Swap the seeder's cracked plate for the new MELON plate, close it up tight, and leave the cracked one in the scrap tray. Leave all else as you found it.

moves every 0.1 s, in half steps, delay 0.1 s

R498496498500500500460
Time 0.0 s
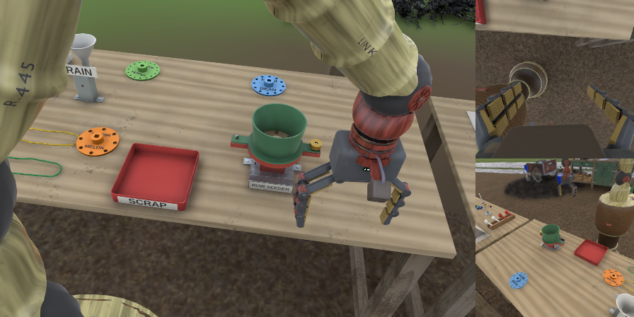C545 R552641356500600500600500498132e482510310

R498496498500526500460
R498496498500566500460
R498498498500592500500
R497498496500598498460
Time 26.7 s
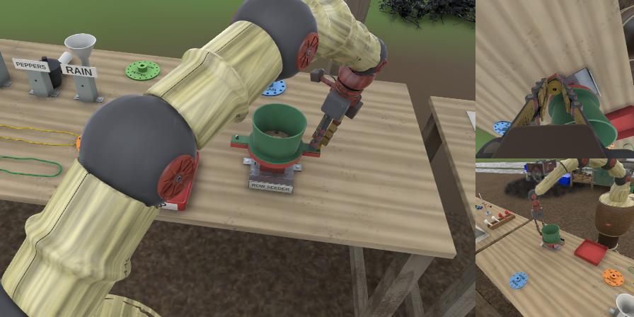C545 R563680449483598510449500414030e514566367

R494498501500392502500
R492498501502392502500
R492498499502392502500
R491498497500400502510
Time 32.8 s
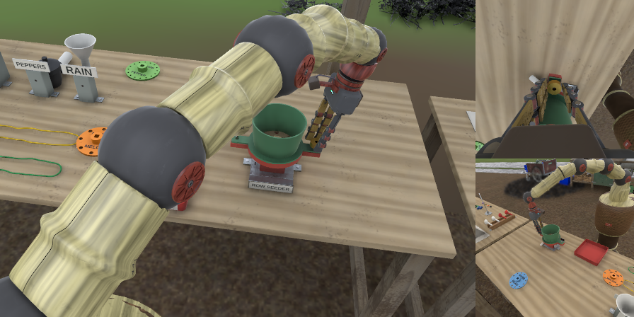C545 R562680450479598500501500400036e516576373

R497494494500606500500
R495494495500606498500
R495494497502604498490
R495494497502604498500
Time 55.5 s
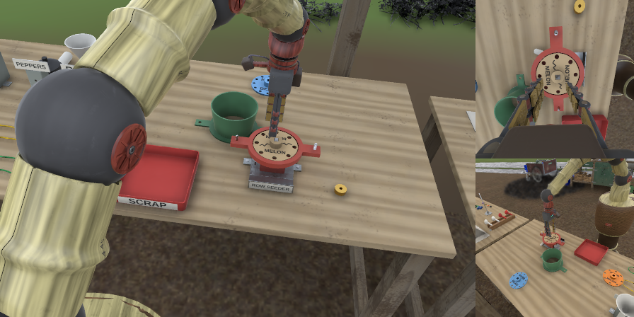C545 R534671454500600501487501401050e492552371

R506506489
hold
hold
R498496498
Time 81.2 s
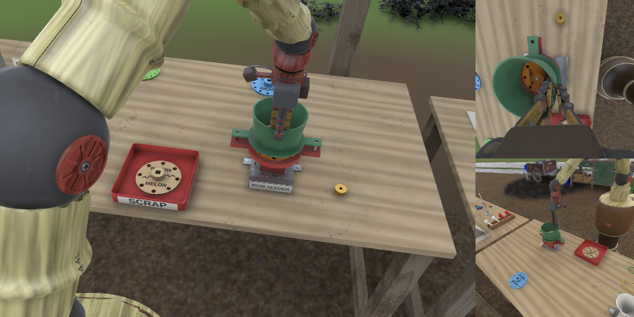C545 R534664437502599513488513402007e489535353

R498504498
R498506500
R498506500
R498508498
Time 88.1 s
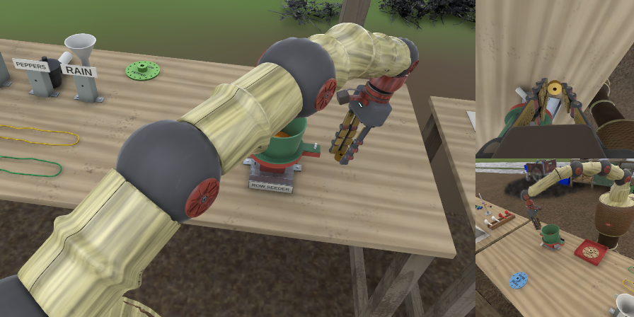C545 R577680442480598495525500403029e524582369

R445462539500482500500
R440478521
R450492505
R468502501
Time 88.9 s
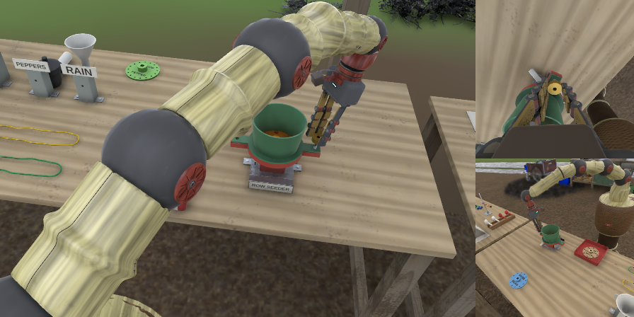C545 R563676450480598492536500407029e516578375

hold
hold
R497496496500498500500
hold
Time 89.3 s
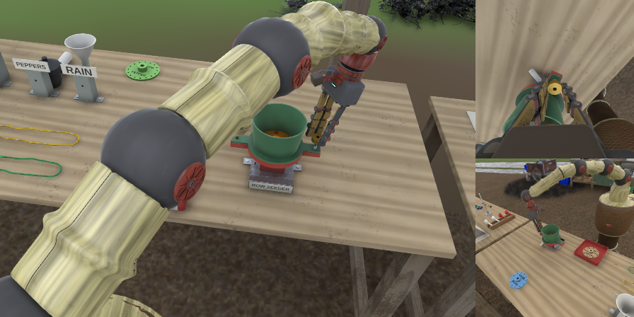C545 R563676450480598493536500407029e516578375

hold
R495498497500502498500
R495500497
R495502497500500498500
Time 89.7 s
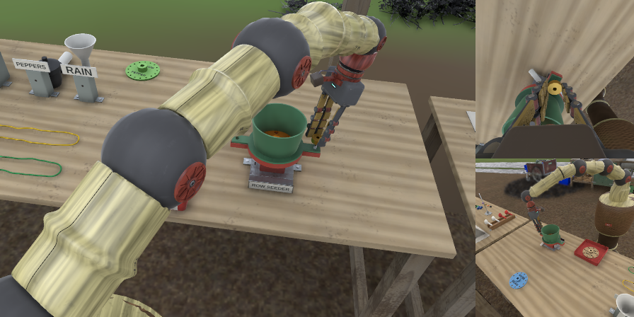C545 R563676450481598492536500407029e515578375

R497504496
R497506496
R497506496
R498504498
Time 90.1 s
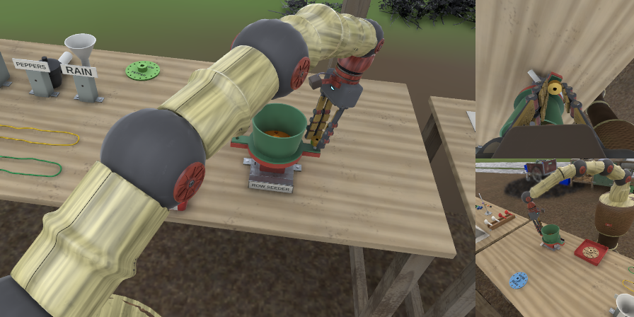C545 R563678450481598492536499407029e515579375

R498502498
R497502496
hold
R498498498
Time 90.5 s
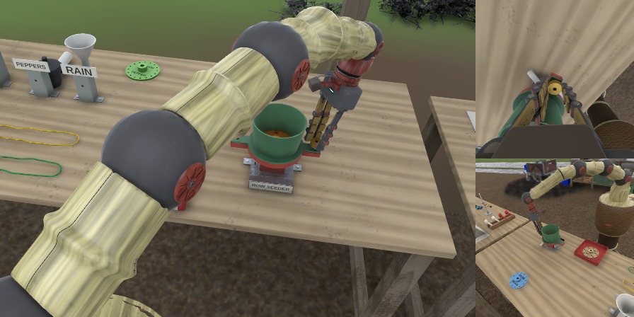C545 R563680450481598492536499407029e515580375

hold
hold
R497498496500538500500
R497498496500576500500
R499498496500592498500
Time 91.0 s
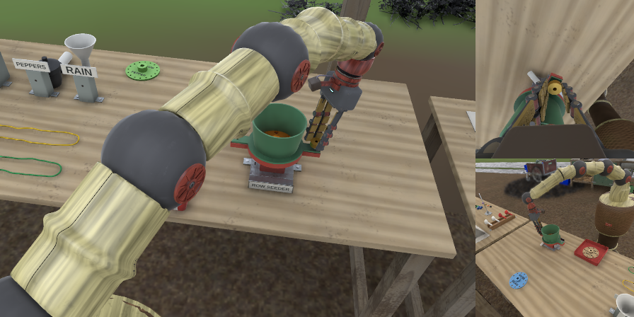C545 R563680450480598494526499404029e516579374

R497498496500592498500
R497498496500592498500
R497498496500592498500
R498498498500592498500
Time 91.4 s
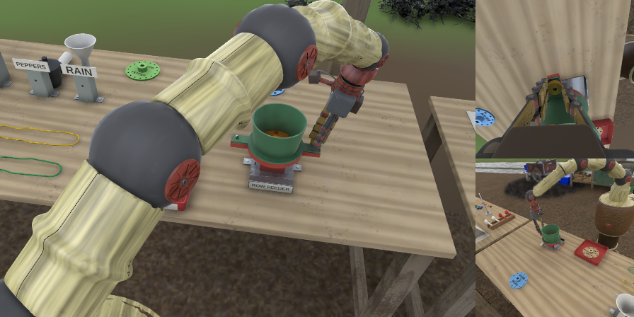C545 R563680450481598507460499409029e515570369

R498498498500590500500
R498498498500590500500
R498498498500584498510
R498496498502552498507
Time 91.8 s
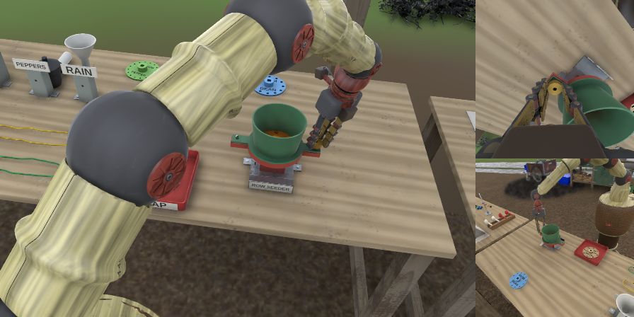C545 R562680449490598518411499454029e512561366

hold
R498496498502498500500
R498494498500488500500
R499492496500454500500
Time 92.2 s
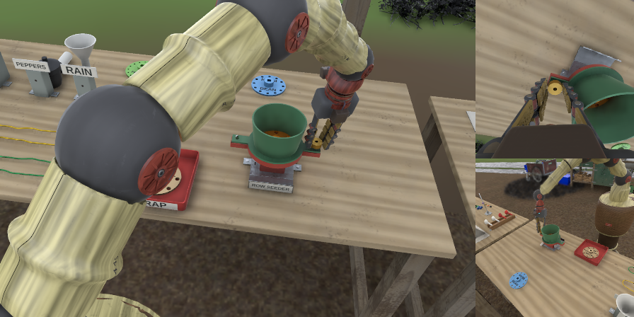C545 R562680450495598520403500475036e510559365

R499492496500416500500
R500496498500398500500
R498498500500394500500
R498498500500394500500
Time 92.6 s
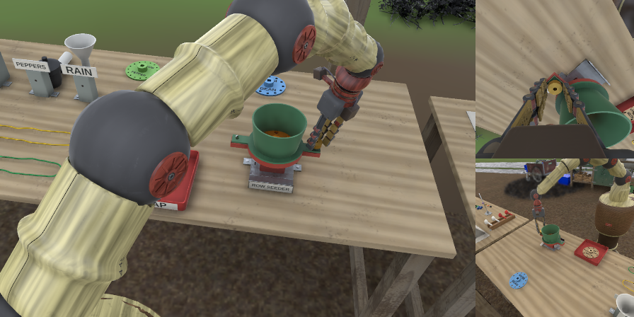C545 R563680450486598515428500430036e514564367

R498496498500394500500
R498494498500394500500
R496496499500394500490
R496496499500396500500
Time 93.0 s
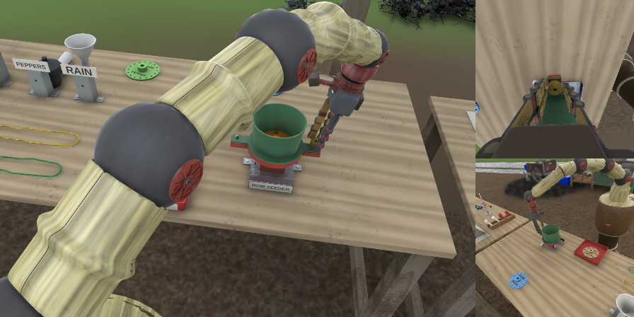C545 R563680450480598500499500400036e516575372

R498496498500410500500
R498496498500482500500
R497498496500562500500
R499498496502602500500
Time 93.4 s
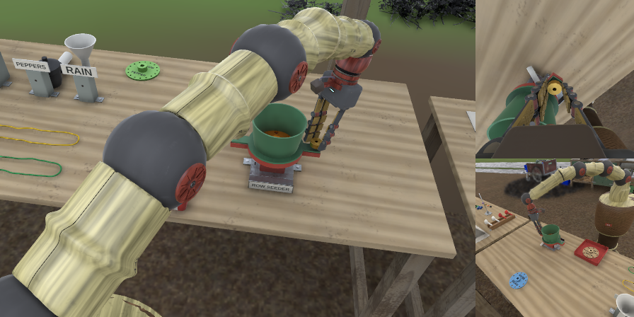C545 R563680450483598489553500415031e515581376

R497496496500608500500
R497496496500608500500
R497496496500608500500
R496496499500608498500
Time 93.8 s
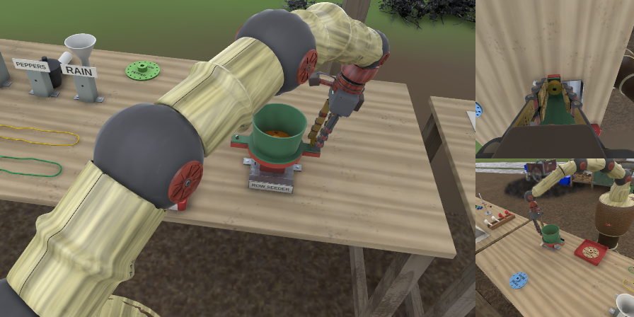C545 R563680450480598505475500403030e516572370

R496496499500608498500
R496496499500606500500
R498496498500598500510
R498496498500558500505
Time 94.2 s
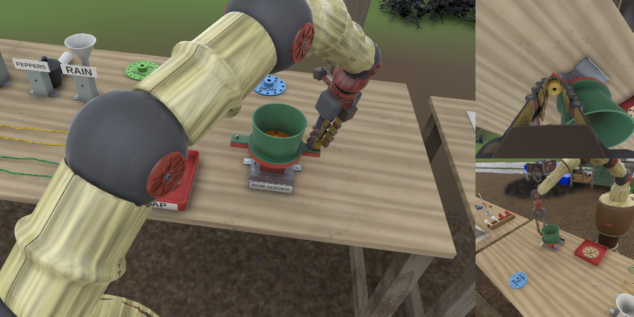C545 R562680449490598518413500451030e512561365

R500496500500510500500
R500496500500456502500
R502496500500414500500
R502496498500396500500
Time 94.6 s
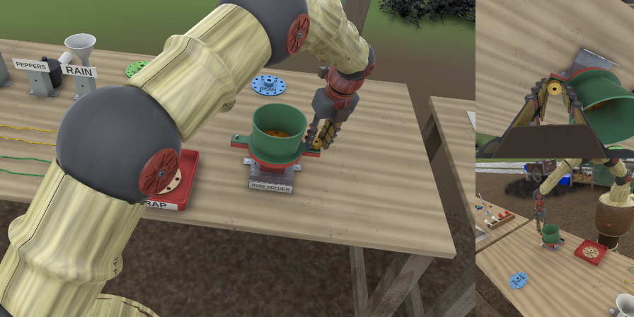C545 R562680450492598519407500462033e511560365

R498494498500394500500
R496494499500394502500
R496496499500394502500
R498496498500394500500
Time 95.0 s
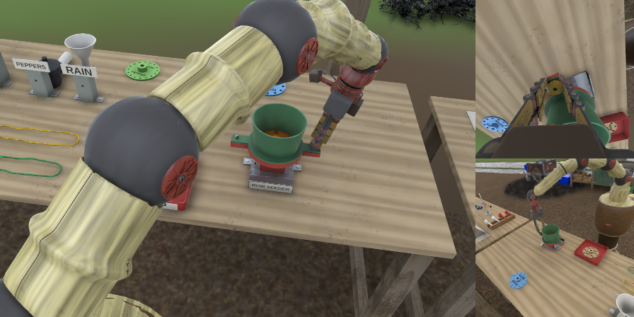C545 R563680450481598508461500408035e515570369

R498496498500394500491
R498496498500396500500
R498498498500410500500
R495496497500482500500
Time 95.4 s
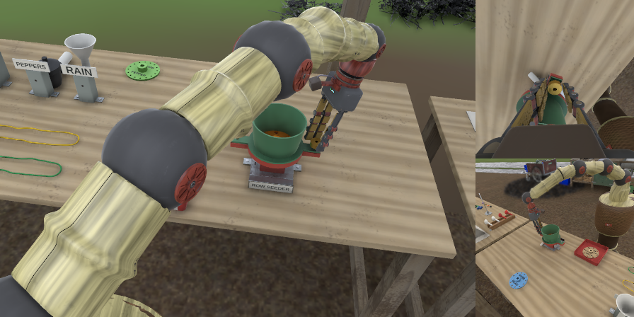C545 R563680450481598492537500407035e516580375

R497496496502562500500
R497496494502602500500
R497496494500608500495
R495496497500608500500
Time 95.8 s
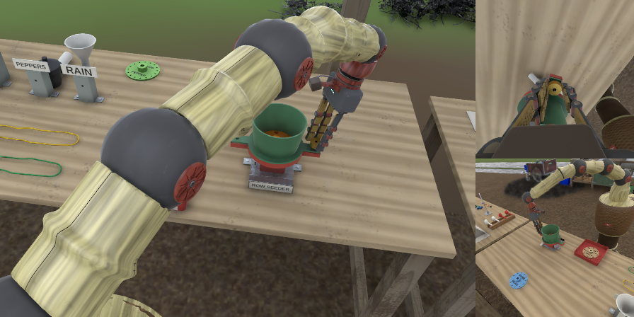C545 R563680450480598497514500401030e516577373

R495496497500608500500
R496496499500608500500
R496496499500608500500
R496494501500608500500
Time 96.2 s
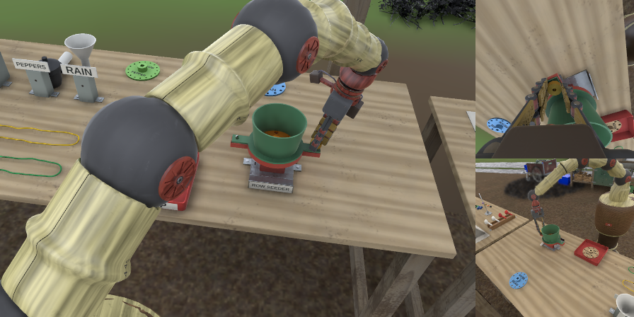C545 R563680449484598513439500421030e514566367

R496494501500600500510
R496494501500558500506
R498494502500516500500
R500494500500498502500
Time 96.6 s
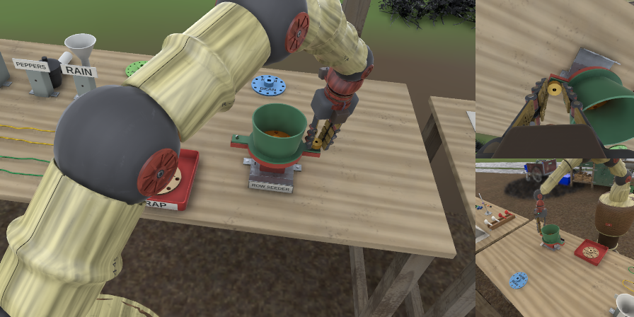C545 R562680449495598520403501474031e510558365

hold
hold
hold
hold
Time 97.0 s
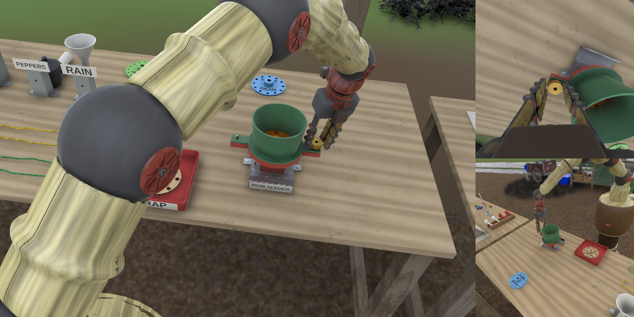C545 R562680450494598520404500474036e510558364

hold
hold
R498496498500456500500
R500496498500414500500
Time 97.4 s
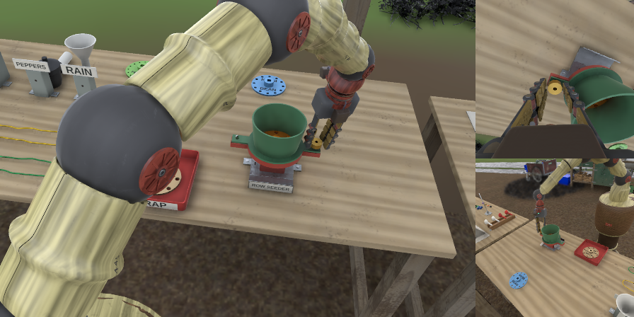C545 R562680450494598520404500473036e511558364

R502498500500396500500
R500500500500394500500
R498496500500394500500
R496496499500394500500
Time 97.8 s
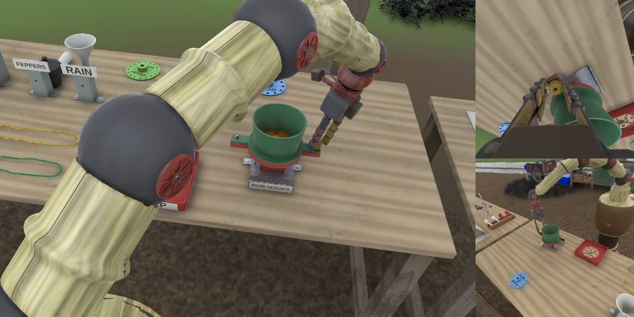C545 R563680450483598511444500417036e515567368

R496496499500396500500
R498496498500396500490
R498496498500394500500
R498496498500408500500
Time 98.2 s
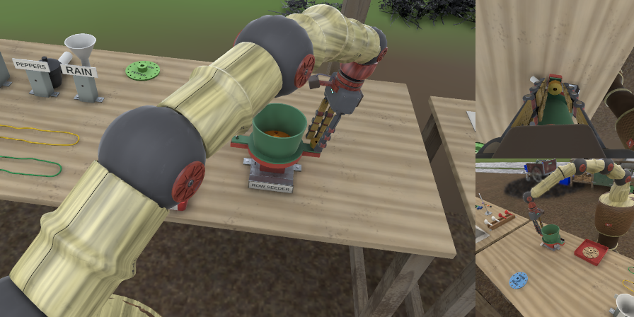C545 R563680450480598496518500402036e516577374

R495496497500482500500
R497496496500562500500
R497496494500602500500
R497496494500608500500
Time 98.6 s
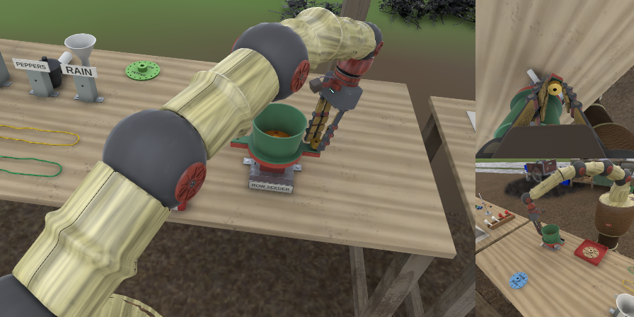C545 R563680450481598491542500409029e516579375

R495496495500608500500
R495496497500608500500
R495494497500606500500
R496494499498606500500
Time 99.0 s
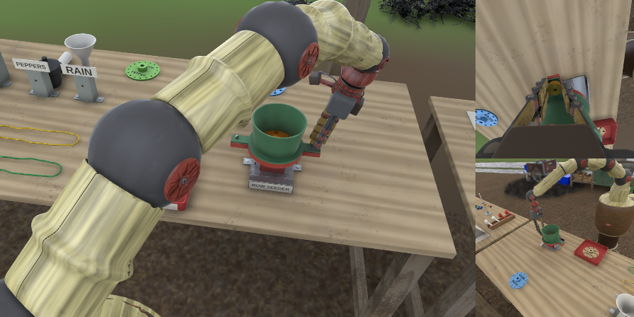C545 R563680450481598508465501406029e515569368

R496494499498608500500
R496494499500600500510
R496494501500558500506
R498494500500508500500
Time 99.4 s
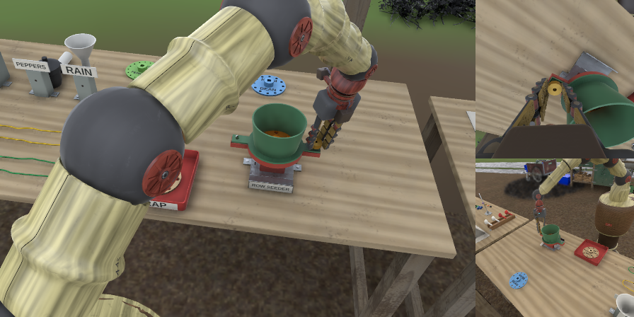C545 R562680449494598520406500467029e511559365

R498494500500454502500
R500494500500414502500
R502496498500396500500
R500498498500394500500
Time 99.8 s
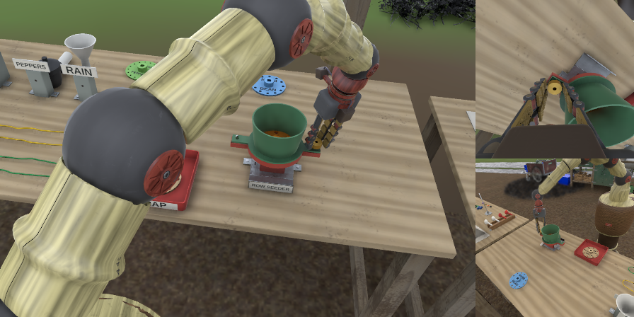C545 R562680450489598517416500445036e513562366

R498496498500396500500
R496496499500394500500
R496494501500394500500
R498496500500394500491
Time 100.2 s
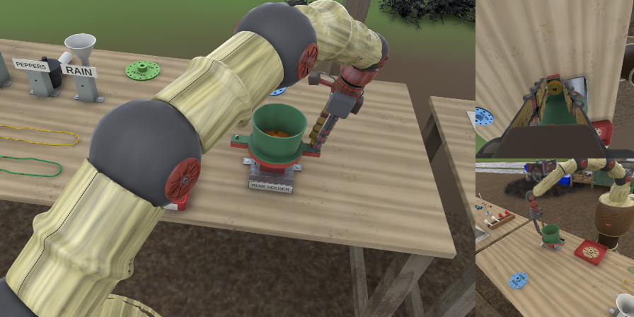C545 R563680450480598504479500402036e516572370

R498496498500396500500
R497498496500410500500
R497496496500482500500
R497496496500560500500
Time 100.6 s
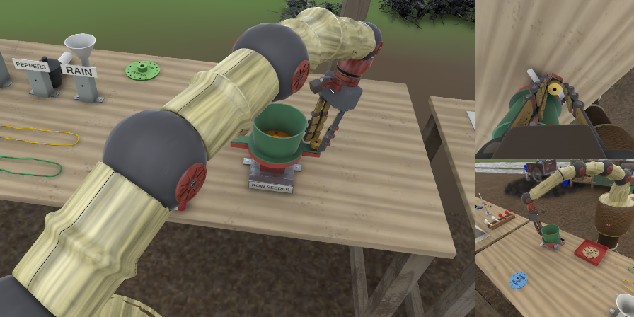C545 R563680450482598490551500414036e515581376

R499494494502600500500
R497494494502608500500
R497494494500608500500
R495494495498608500496
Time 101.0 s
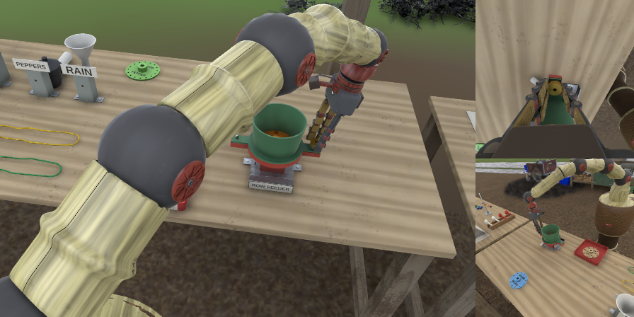C545 R563680450479598500505500400030e516574371

R495494497498608500500
R495494497500608500500
R495494497500608500500
R496494499500600500510
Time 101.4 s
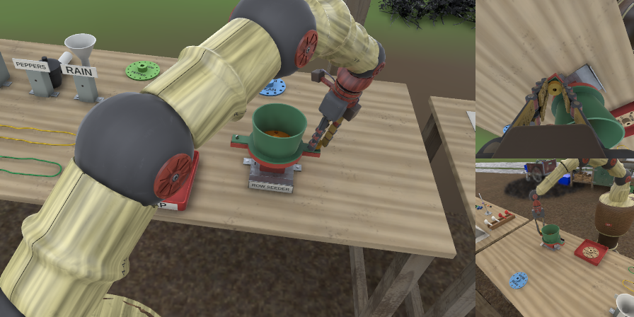C545 R563680449487598516424501434029e513563366

R496494499500558500506
R498494498500508502500
R500494500498454502500
R500494500498414500500
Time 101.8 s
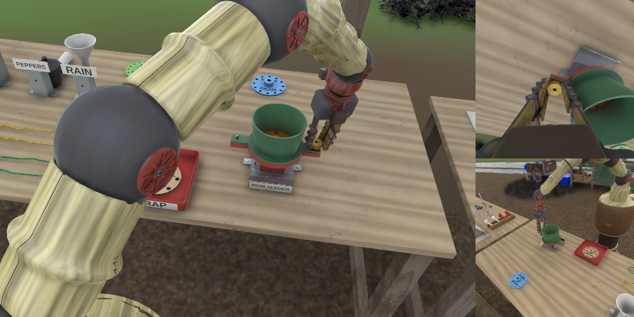C545 R562680449495598520404500473030e510558364

R500496498500398500500
R498496498500394502500
R498496498500394502500
R498496498500394500500
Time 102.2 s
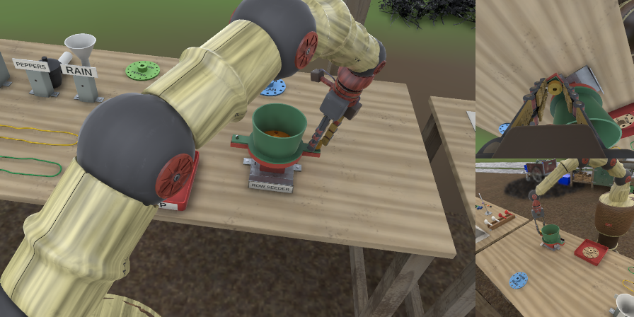C545 R563680450483598512443500418036e515567368

R498496498500396500500
R498496500500396500491
R496498499500394500500
R496496499500402500500
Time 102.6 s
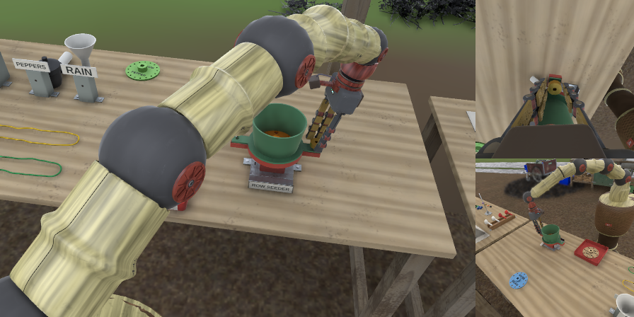C545 R563680450479598496518500402036e516578374

R496496499500438500500
R497496496
R497496496
hold
